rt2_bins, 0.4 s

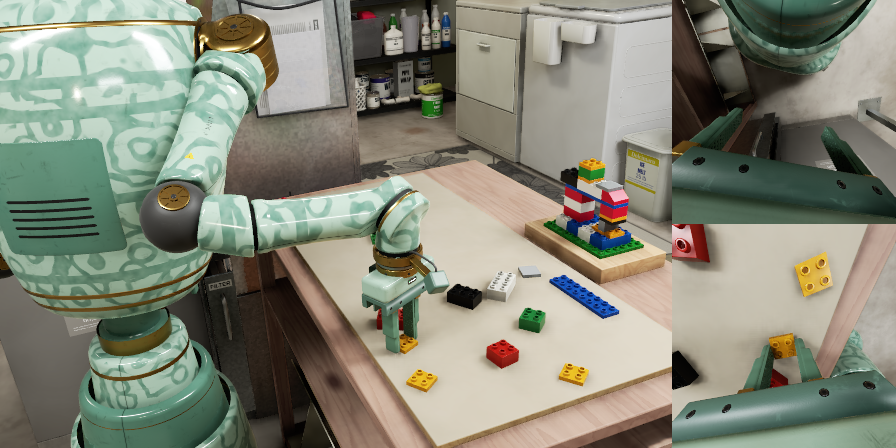R -123 -473 776, 0 -1 -100, -76 66 -1, 31. L 244 32 662, 0 0 -100, 0 100 0, 110. Base. Camera -903 -473 1321, 91 10 -41, 7 -99 -8

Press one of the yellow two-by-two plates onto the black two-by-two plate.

0 129 128 145 128 128 121 207 128 128 128 128 128 128 0 128 128 128
